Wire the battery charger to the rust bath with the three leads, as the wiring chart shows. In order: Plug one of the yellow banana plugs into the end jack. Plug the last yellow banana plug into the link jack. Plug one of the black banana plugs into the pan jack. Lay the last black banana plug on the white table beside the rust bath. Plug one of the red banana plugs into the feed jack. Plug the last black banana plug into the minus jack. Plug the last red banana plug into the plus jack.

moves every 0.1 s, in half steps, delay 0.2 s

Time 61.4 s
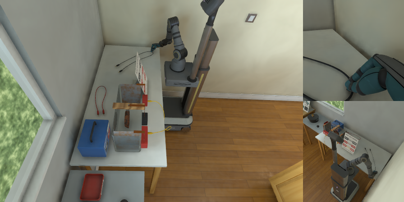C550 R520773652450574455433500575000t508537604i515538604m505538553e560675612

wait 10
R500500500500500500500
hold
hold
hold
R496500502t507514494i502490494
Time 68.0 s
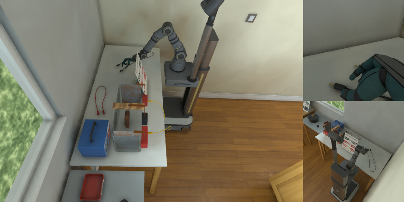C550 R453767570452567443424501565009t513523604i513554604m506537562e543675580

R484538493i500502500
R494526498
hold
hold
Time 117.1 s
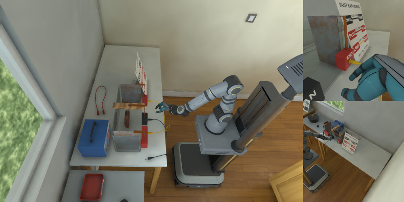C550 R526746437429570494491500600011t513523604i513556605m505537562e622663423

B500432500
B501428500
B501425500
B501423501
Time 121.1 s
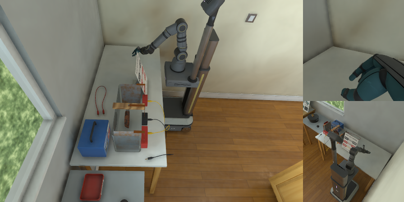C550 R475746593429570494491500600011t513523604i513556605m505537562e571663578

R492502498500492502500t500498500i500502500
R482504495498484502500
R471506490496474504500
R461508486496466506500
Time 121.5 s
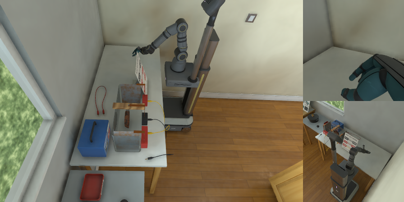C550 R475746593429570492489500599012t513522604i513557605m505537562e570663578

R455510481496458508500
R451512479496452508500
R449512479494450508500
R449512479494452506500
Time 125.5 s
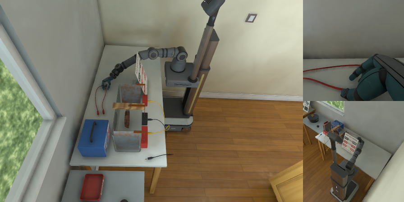C550 R423772500504550414400502496012t513522605i513557605m505537562e518725566

R500510498
hold
Rt500505500i500497500
Rt500507500i500496500
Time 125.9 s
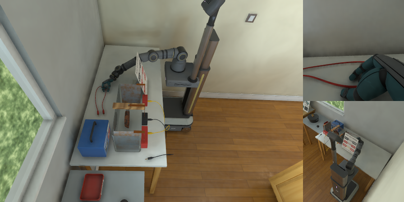C550 R423774499504550413400502497012t513522605i513556605m505537562e518728565

Ri500495500
Rt499506500i500495500
Rt499506500i500494500
Rt499506500i500493500
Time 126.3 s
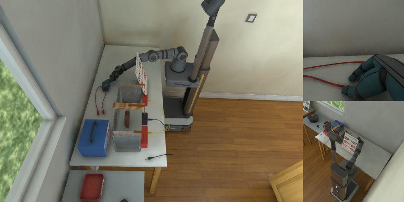C550 R423774499504550413400502497003t514529605i514553606m505537562e518728565

Rt499507499i500493499
Rt499507499i501492499
Rt499507500i501493499
Ri501494499
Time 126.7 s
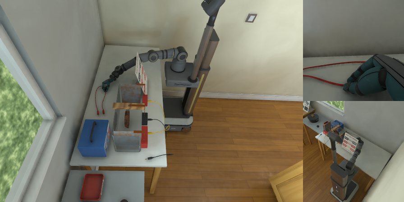C550 R423774499504550413400502497000t514535605i514546606m505537562e518728565

Rt498505499i500493498
Rt499508497i501491497
Rt499516494i502484494m500500498
Rt500523490i504478489m500500497
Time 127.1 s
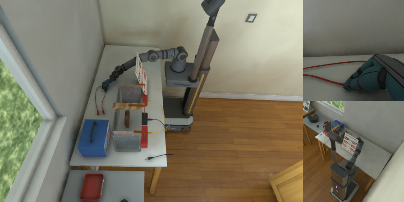C550 R423774499504550413400502497000t514536606i514544606m505537562e518728565

Rt500525489i503477488
Rm500500497
hold
Rm500500497
hold
Rm500500497
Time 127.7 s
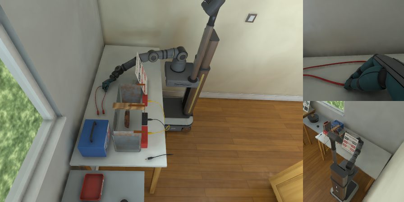C550 R423774499504550413400502497000t514537605i514543606m505537556e518728565

hold
R501502514m500500498
R506498534502502500500m500501498
R512496565502506500500
R519496591504510500500e499420580
R526496608504512500500e505422594
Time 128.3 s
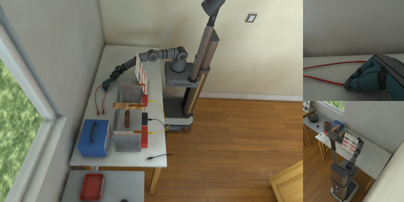C550 R424774503503550414400502498000t513537605i514543606m505538553e518723568

R527496616506512500500e512432599
R529496618506512500500e517440589
R529498618506512500500e521448581
R529500618504512498500e526456576
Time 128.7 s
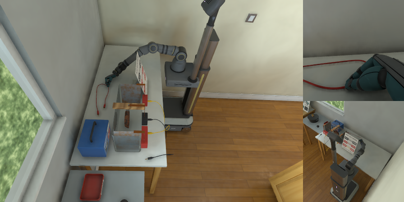C550 R427774521496552415400501505000t511537605i514543605m505538553e519711583

R527500618504512498500i504478489e528460568
R527500618504512498500
R529500618506512500500t502499500i500499500m500499503
R533500616506512500500m500499506
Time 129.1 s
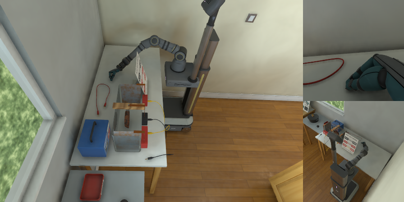C550 R431773538491554416401501512000t511538605i514543606m505538553e523704595

R540498614506512500500m500499506
R550498609504510500500t501505498i501494498
R558498603504508498500t500505498i500496499m500500502
R569500598504508498500t500504498
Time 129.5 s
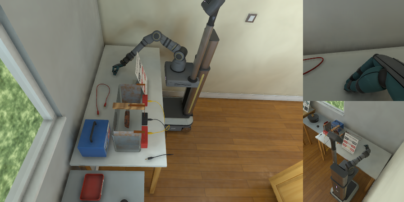C550 R436774557485557419402500519000t512534606i514544606m505536559e529698604

R575498590504506498500i500499500m500500501
R585498583504504500500t501505498i501497499
R592500575504502498500t501506498
R598500566504502498500i501496498m500500499
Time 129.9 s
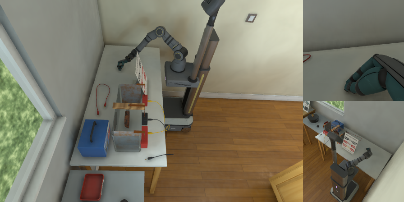C550 R449773575481559422403500524000t512534605i514543605m505536560e537691609

R603500558504500498500t501505498i500497499e559460517
R609498550504500498500t501503499i500499500
R612498542504498498500i500501500m500500501
R614498539504496498500t501506498i501498499m500500501
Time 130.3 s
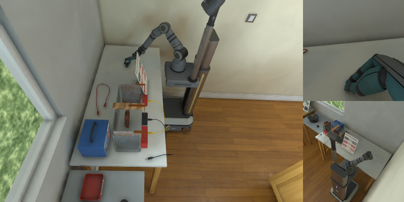C550 R463773584480561423403500525000t512533605i514542605m505537560e547684612

R612500534504496498500i501497499m500500499
R614500535504496498500t501504499i500499500
R614500535t501503499i500501500m500500499
R614500537504496498500t501505498i500499499m500500501
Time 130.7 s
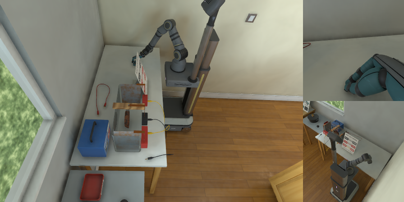C550 R482773591481563425403500524000t512533605i515541605m505537560e556678612

R612500536t501506498i501497499m501500500
R610500540504498498500t500504499i500499500m500500499
R608500546504500498500i500500499m500500499
R603500558504504496500t501505498i500499499m499500500
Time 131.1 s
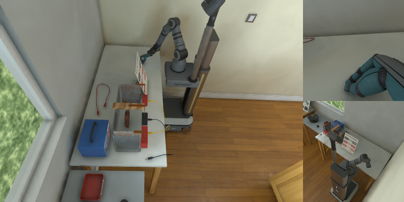C550 R500773597482565426403499523000t512533604i515541605m506536559e563674611

R594500569504508496500t501505498
R579500585506516494500t501503499i500501500
R565500598508520494500i500501500m500500501
R550498607508526494500e529500514
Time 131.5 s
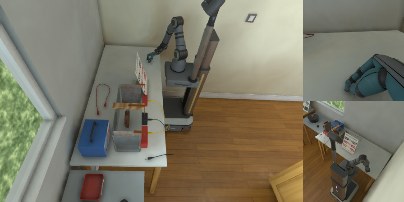C550 R517773607480567429404500527000t511533604i515541605m505536559e570672611

R538498612508528494500e525504515
R530498614508532494500
R525500616508532494500
R523500616508534494500
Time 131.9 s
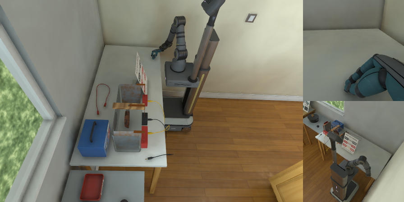C550 R525773627471571436410501543000t511533604i515541605m505536560e574672613

R524500614510534497500
R520500601508530496500
R517498583508524496500
R511498559504518496500
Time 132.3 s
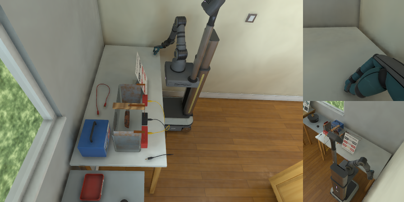C550 R529773644462574445418501557000t511533604i515541605m505536560e575674616

R504500532504510498500
R501500512
Ri500502500
hold
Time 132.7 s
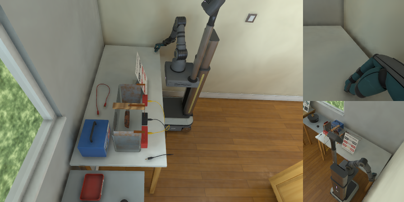C550 R530773654459576451424500565000t512533605i515541605m505536560e576675617

hold
R498500500i500501500
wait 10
Rt500503498
hold
Ri500501500
Rt501504498i501500499m500500499
R498484500t501501499i501503500m501500500
R496466498t500492501i499512502m500500501
